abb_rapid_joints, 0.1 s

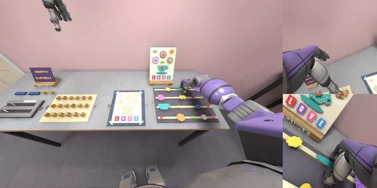R joints 39 46 -35 59 48 -38 13, 524 -447 8, 0 0 -100, 98 -19 0, 17, tips 17 24 106, 17 69 107, 6 43 74, -10 40 66. L joints 100 34 -49 85 58 -103 36, 553 182 492, 0 0 -100, -100 0 0, 96, tips 15 12 123, 21 -106 124, 4 -106 125, -13 -107 122. Torso joints 532. Base. Head -11 52. Camera 87 -15 595, 61 -12 -78, -20 -98 0
T_ROB_R: MoveAbsJ [39.3,46.4,-34.9,58.8,47.7,-38.4,13.4], vmax, fine, tool0;
T_ROB_R: g_MoveTo 17.0;
T_ROB_R: Set_thumb [16.5,24.3,106.1];
T_ROB_R: Set_index [17.2,69.2,107.4];
T_ROB_R: Set_middle [6.2,43.3,74.5];
T_ROB_R: Set_ring [-10.0,40.3,66.3];
T_ROB_L: MoveAbsJ [99.5,33.5,-49.3,84.7,57.8,-102.9,36.5], vmax, fine, tool0;
T_ROB_L: g_MoveTo 96.0;
T_ROB_L: Set_thumb [15.1,12.0,123.1];
T_ROB_L: Set_index [21.1,-105.7,124.2];
T_ROB_L: Set_middle [4.0,-106.2,125.3];
T_ROB_L: Set_ring [-12.5,-106.9,121.5];
Set_torso [532.2];
Set_base [0.0,0.0,0.0];
Set_head [-11.4,51.5];

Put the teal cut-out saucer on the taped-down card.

T_ROB_R: MoveAbsJ [39.2,46.4,-34.9,58.8,47.6,-38.4,13.5], vmax, fine, tool0;
T_ROB_R: g_MoveTo 15.9;
T_ROB_R: Set_thumb [17.0,26.7,106.1];
T_ROB_R: Set_index [17.2,66.8,107.3];
T_ROB_R: Set_middle [6.2,43.3,74.6];
T_ROB_R: Set_ring [-10.2,40.3,65.8];
